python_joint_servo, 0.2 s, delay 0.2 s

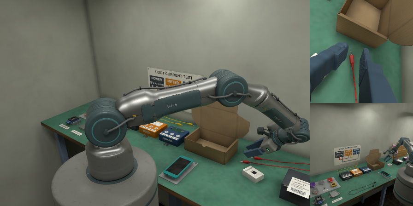R joints 39 75 55 40 81 27, 617 -268 942, 10 73 -68, 98 3 18, 28. Torso joints 334. Base. Camera -385 -577 1606, 70 60 -39, 64 -77 -6
arm.servo_j([0.674, 1.314, 0.959, 0.695, 1.416, 0.475])
arm.gripper.move(0.028)
torso.move(0.334)
base.move(0.000, 0.000, 0.000)

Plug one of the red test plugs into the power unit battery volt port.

arm.servo_j([0.677, 1.385, 0.875, 0.708, 1.420, 0.512])
